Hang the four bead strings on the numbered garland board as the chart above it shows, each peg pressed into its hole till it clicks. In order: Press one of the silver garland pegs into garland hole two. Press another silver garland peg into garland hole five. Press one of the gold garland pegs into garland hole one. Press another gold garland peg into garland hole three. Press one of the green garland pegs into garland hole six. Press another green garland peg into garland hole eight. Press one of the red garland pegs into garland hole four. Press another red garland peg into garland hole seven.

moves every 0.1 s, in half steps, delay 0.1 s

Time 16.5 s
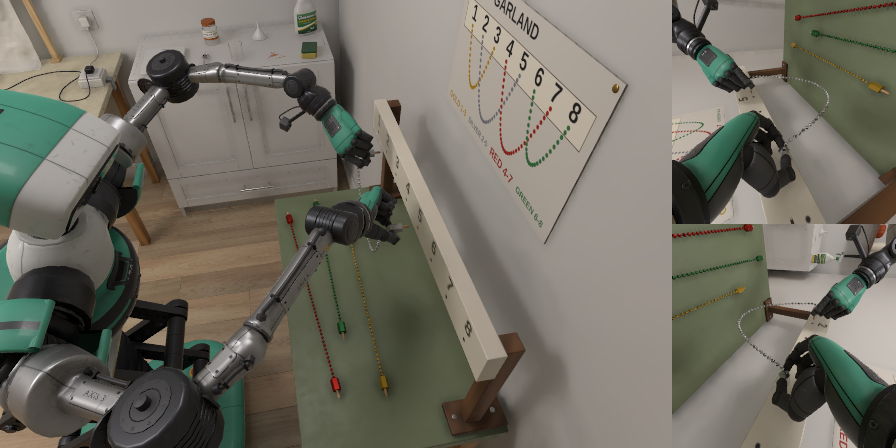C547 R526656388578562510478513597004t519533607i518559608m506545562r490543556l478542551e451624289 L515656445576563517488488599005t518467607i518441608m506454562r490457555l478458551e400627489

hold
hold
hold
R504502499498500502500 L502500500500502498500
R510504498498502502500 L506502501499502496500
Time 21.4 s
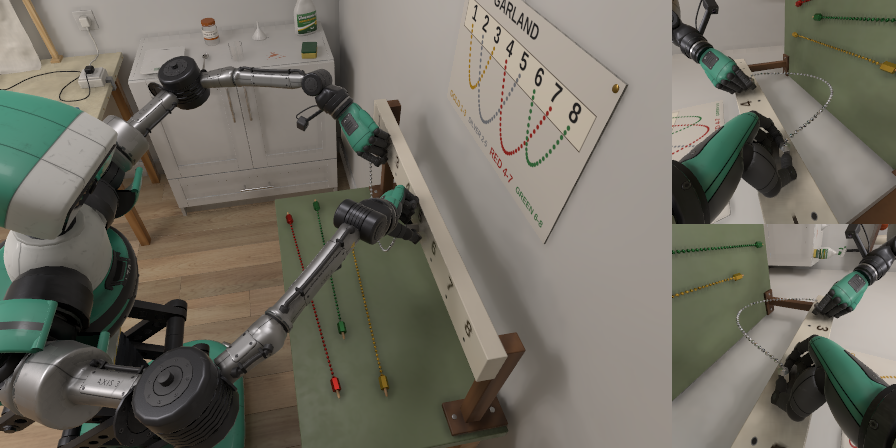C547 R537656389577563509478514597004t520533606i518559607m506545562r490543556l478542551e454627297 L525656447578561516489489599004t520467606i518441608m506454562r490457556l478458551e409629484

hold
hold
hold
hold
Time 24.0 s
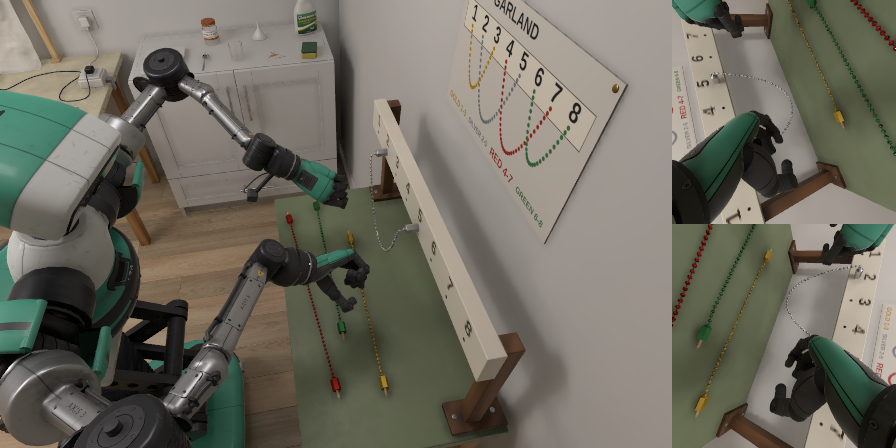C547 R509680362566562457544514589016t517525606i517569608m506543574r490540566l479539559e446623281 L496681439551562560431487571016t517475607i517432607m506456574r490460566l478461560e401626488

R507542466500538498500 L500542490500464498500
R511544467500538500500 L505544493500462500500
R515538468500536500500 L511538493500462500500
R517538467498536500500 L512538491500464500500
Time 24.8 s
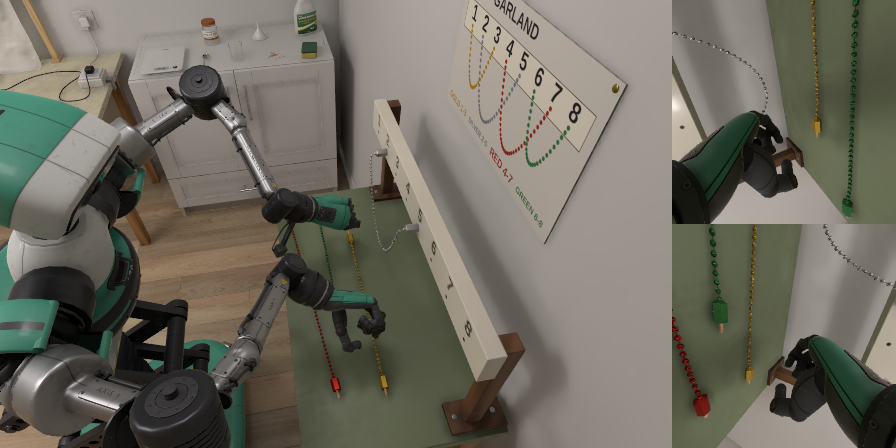C547 R514697346534561428584514552016t517525606i517569608m506543574r490540566l479539559e453629292 L498697437512562578404487525016t517475607i517432607m506456574r490460566l478461560e425629469

R523542464498536498500 L517542494500464502500
R525542466498534500500 L521542495500468500500
R524548470500530500500 L522548497500474500500
R519544477500522500500 L520544499500480500500
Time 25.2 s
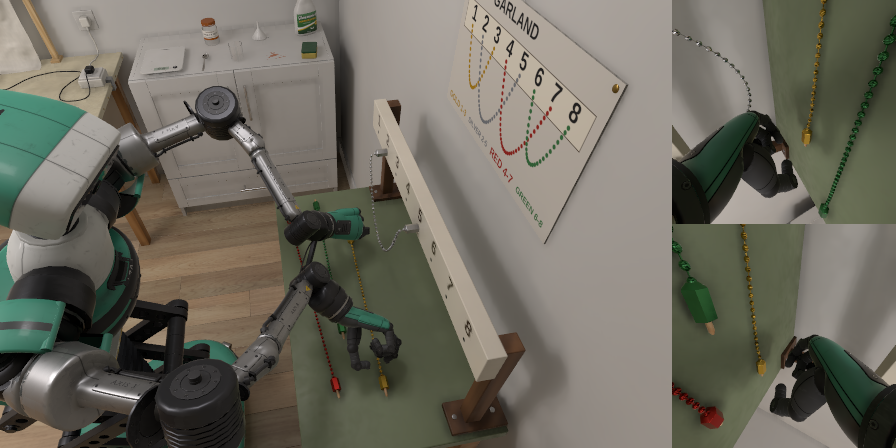C547 R518706338515560421595514529016t517525606i517569608m506543574r490540566l479539559e456636298 L502707436492561578401486501016t517475607i517432607m506456574r490460566l478461560e433637458

R515536484500514500500 L516536500500486500500
R511522493500508498500 L510522500
L504508499500498498500
R500500500
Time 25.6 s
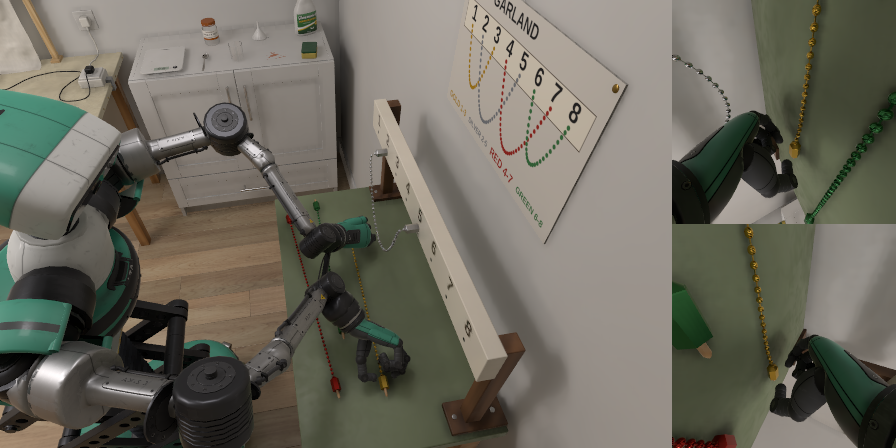C547 R520712336510560420597513522016t517525606i517569608m506543574r490540566l479539559e458640300 L504712436486561578401486494016t517475607i517432607m506456574r490460566l478461560e435642454

hold
L500500500
R500504500500498500500 L500504500
R498510502 L497510497502502500500
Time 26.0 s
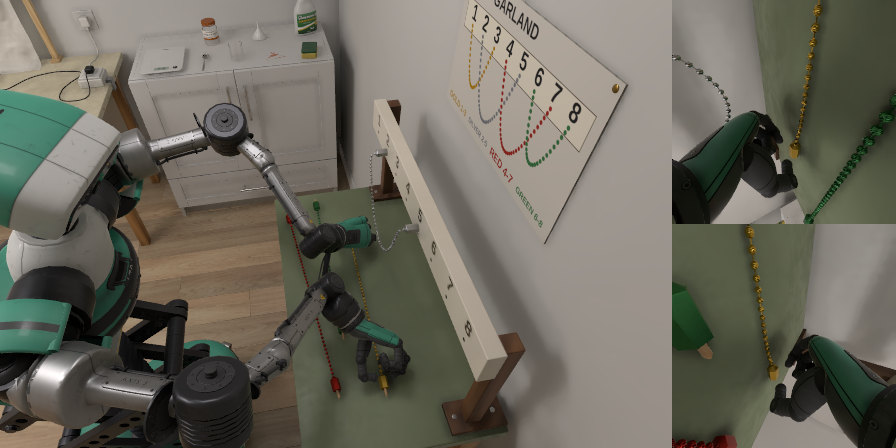C547 R520712336510560420597513522016t517525606i517569608m506543574r490540566l479539559e458640300 L505713436487562578401486494016t517475607i517432607m506456574r490460566l478461560e435642454

R499516504500498500500 L497516495
R501518504e502504508 L497518497
R500518500e501502506 L498516500
R498512500 L500512500
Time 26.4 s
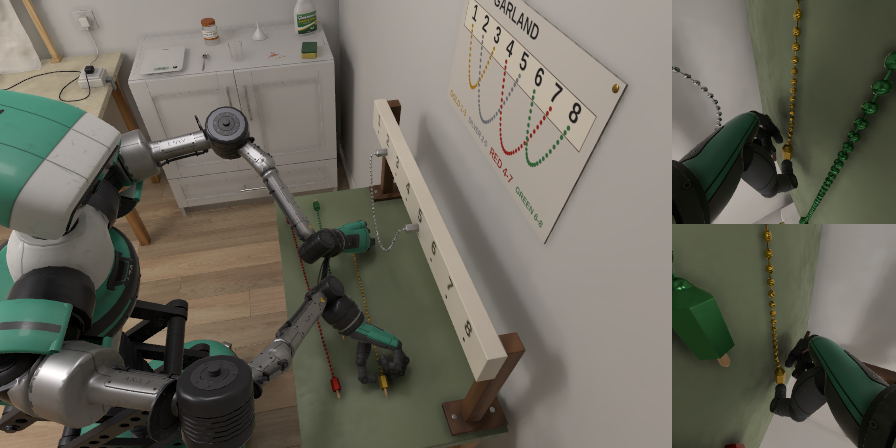C547 R520716336511560420596513523016t517525606i517569608m506543574r490540566l479539559e458641302 L504716435488561578401487495016t517475607i517432607m506456574r490460566l478461560e436644453

R498508500 L500508500
hold
hold
Rt500505500i501495500 Lt500495500i500505501
hold
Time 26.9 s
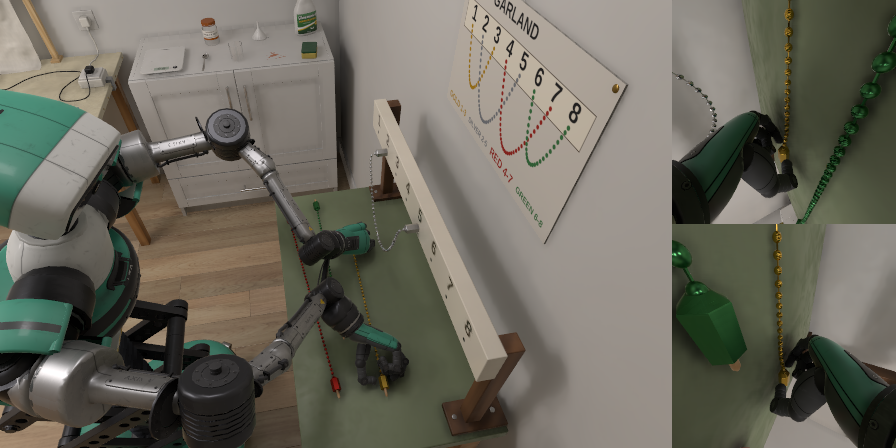C547 R520717337511560420596513523016t517525606i517569608m506543574r490540566l479539559e458642302 L504717435488561578401487495015t517475607i517432607m506456574r490460566l478461560e436645453

Ri501495500 Li501505500
Rt500502500i500495500 Li501506500
Ri500495500
Rt500502500i501495500 Lt501498500i501505500
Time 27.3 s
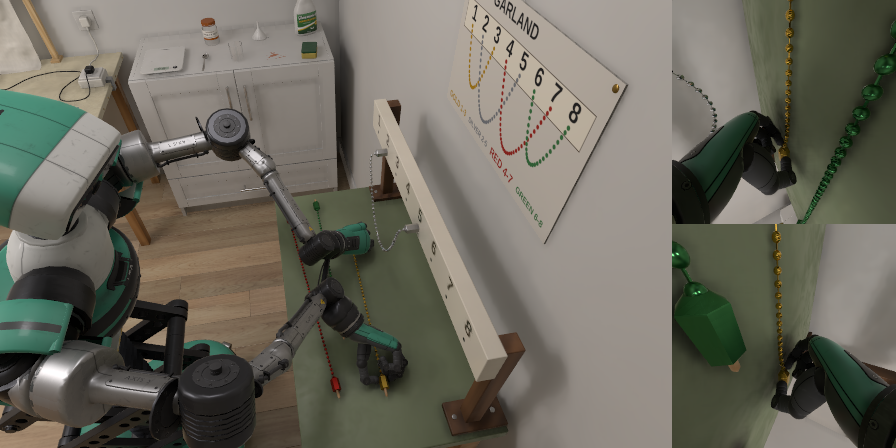C547 R520717337511560421596513523008t517530606i518563608m506543574r490540566l479539559e458642302 L504717435488561578401487495008t517470607i518437608m506456574r490460566l478461560e436645453

Rt500503500i501495500 Lt501497500i501506500
Ri500499500 Lt500498500i500501500
Rt501505497i501494496m500500499r500500499l500500499 Lt500495497i501506496m500500499r500500499l501500499
Rt501512493i502488492m500500497r500500497l500500497 Lt501489493i502512492m500500497r500500497l501500497
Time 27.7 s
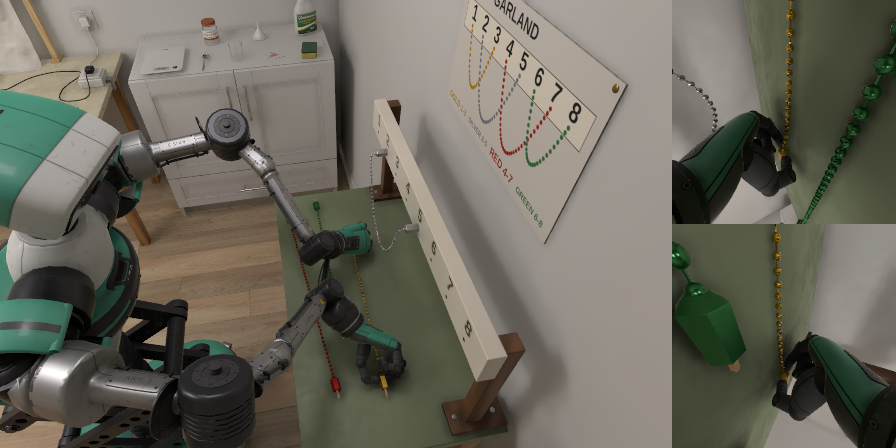C547 R520717337511560421596513523005t517532607i518561608m506543574r490540566l479539559e458642302 L504717435488561578401487495005t518468607i518440609m506456574r490460566l478461560e436645453

Rt502517490i503483489 Lt502484490i504517489
Rt502515492i503486492m500500497r500500497 Li503516491m500500497r500500497l501500497
R500496500500498500500t502516491i503484491m500500497r500500497l501501498 L498498500t502482490i504517490m500500497r500500497l501500497
R498492502500496500500m500500497l501501498 L500492500500504500500m500500497r500500497
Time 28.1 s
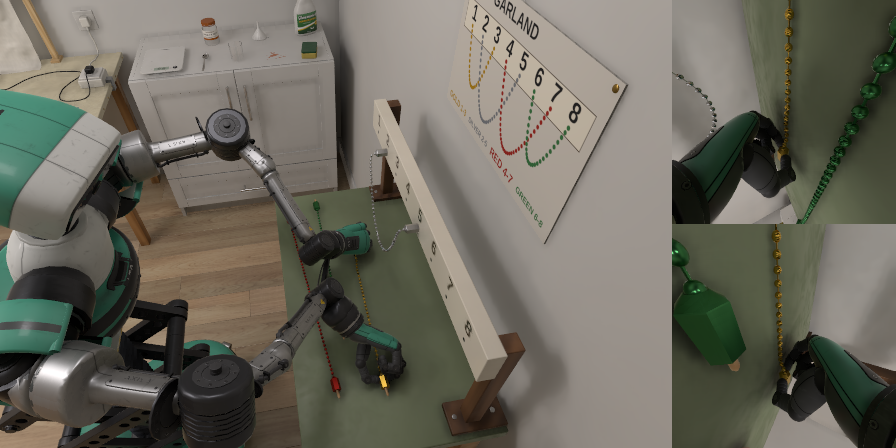C547 R520717336511560421596513523004t519533606i519559607m506543571r490540563l479539556e458642302 L504717435488561578401487495004t518467606i519441607m506456571r490460563l479461556e436645453

R499482504500492500500t500512493i502488494m500500497r500500497l501501498 L499482496500508500500i503517490m500500497r500500497l500500498e495480507
R499472506500486500500t499507495i500492496m500500497r500501497l500500498 L499472494500514500500t500486492i503514493m500500497r500500497l500500498
R498468509500482500500t499506496i500494497m500500497l500500498 L498470490500518500500t500491495i502509496m500500497l500500498
R496468509500482500500m500500497r500501497l500500498 L500470490500518500500t499492495i501508496m500500497r500499498l500499498
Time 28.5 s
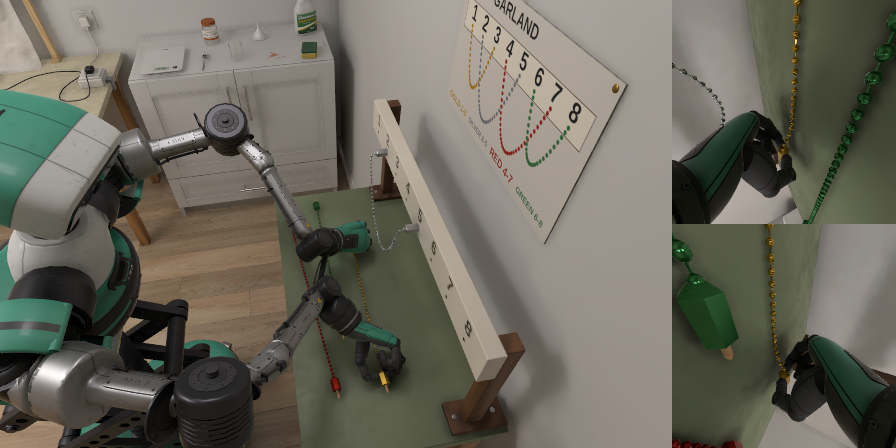C547 R520713338517560422594513531004t519533606i518559607m506544567r490540559l479540553e457638298 L504713434494561579401487502004t519468607i518441608m506456567r491460559l479461553e435640456

R497476507500486500500m500500497l500501498 L501476494500514500500m500500497
Lm500499498r499499499
Rm500501498r500501499 L500498500
Lm500499499r499499499l500499499
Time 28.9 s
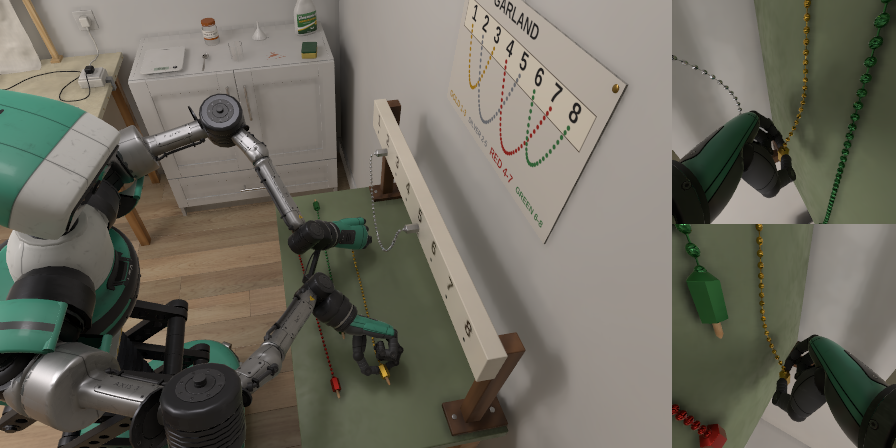C547 R520709339523560423591513538004t518533606i518559607m506544563r490541557l478541551e456637296 L505709433500561579401487511004t518468607i518441608m506455563r490459557l479460552e433638458

hold
R498488500502496500500m500501500r499502499 L498488498500502500500
R494470501502490500500 L496470499500508500500r500498499l500499500
R492452502500484498500e486470473 L492452502500516500500
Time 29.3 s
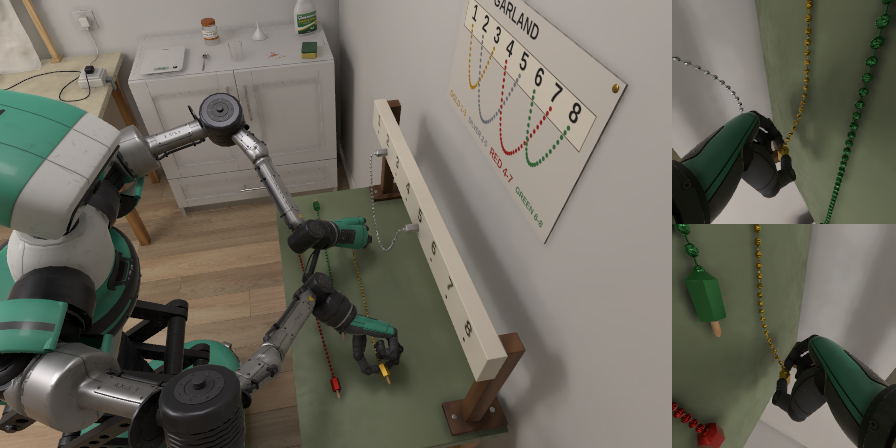C547 R520706339526560425590513541004t518533606i518559607m506545563r490543556l478541551e455635294 L505707433502561579402487513004t518468607i518441608m506455563r490458556l478459551e433637459

R489438505500476498500e480462468 L486440503500524500500
R486434511500470500500 L483436508498530500500
R484436520500466500500 L482436512498532502500e449458555
R484442528500464500500 L483442516500534502500t500490494i502510495
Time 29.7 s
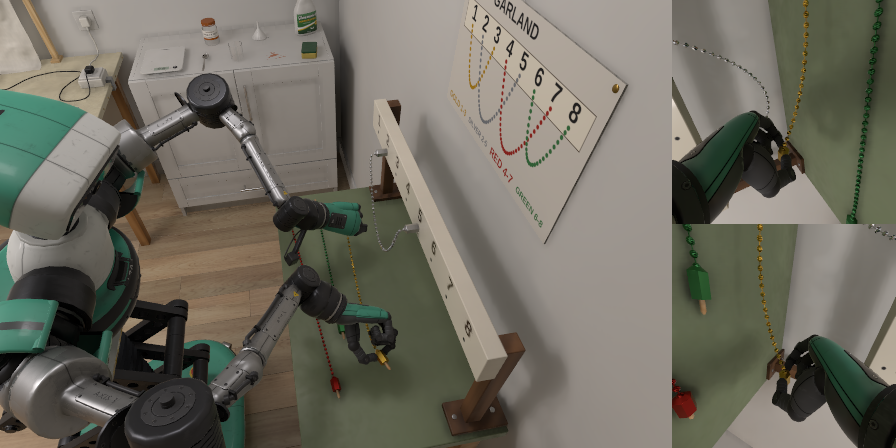C547 R518693342541560431579513559005t518533606i518559607m506545563r490543556l478541551e450628286 L502694434518562576407487533004t518468607i518441608m506455563r490457556l478458551e424629469

R482446537500464500500 L482446521500534500500t500492495i502508496
R480452546500464500500t499507495i501492496 L483452526498534500500t500491495i502509496
R480452554500464500500t499506496i501493497 L486452530498534500500t500489493i502511494
R482454566500466502500e493474506 L490454535500534502500t500487492i502513493
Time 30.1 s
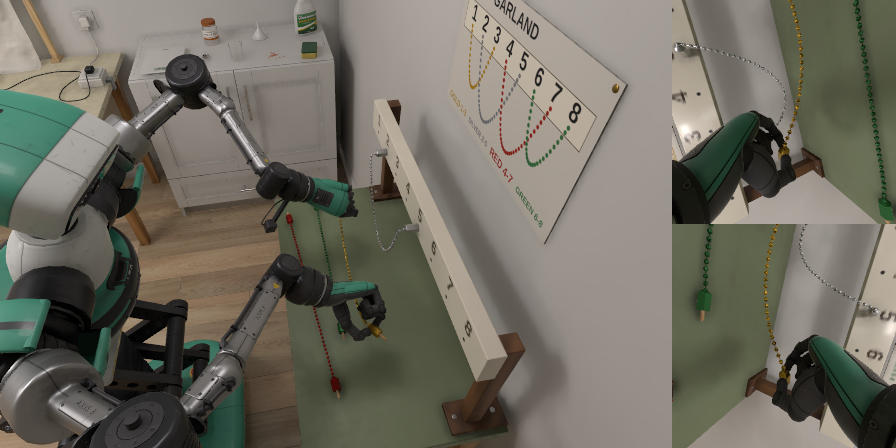C547 R515683352558560445561513578004t518533606i518560608m506545563r490543556l478541551e447624282 L499683439538562569418487556004t518467607i519441608m506455563r490457556l478458551e410625482

R485454577500466502500 L491454541500532502500t500486492i502514492
R487458587500466500500t500508495i502491495 L494458546500532500500t501484490i503516490
R488460589500468500500t500510494i502490494 L495462550498530500500t501482489i501517489
R488464591500470500500t501512493i503488493e510482543 L497464550498528502500e439506528
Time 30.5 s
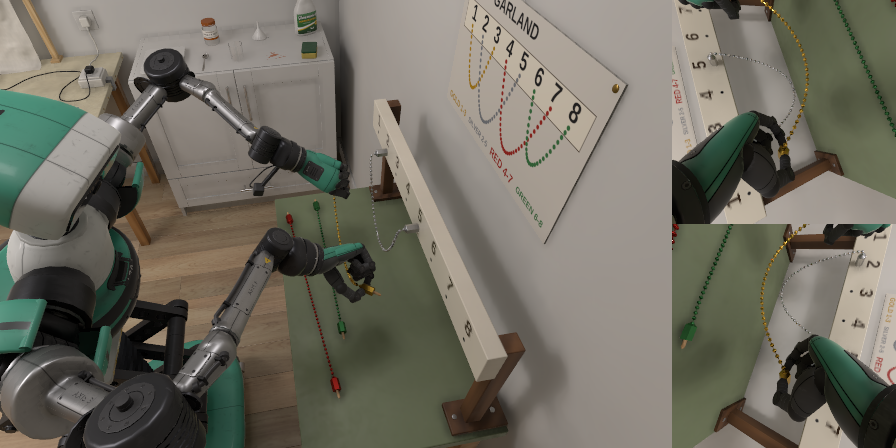C547 R512674371569560460540514591004t518533606i518560608m506545563r490543556l478541551e448619288 L499674447553563558434487574004t517467606i518441608m506455563r490457556l478458551e395628491

R492464590500470500500t501513492i503486492e510482543 L497462550500528502500
R492464590502470500500t501515491i502485491e509482547 L499464548500528500500
R494464592502470502500t501516490i501484490e509488547 L499466549500528500500
R497464593500470502500 L503464549500528500500
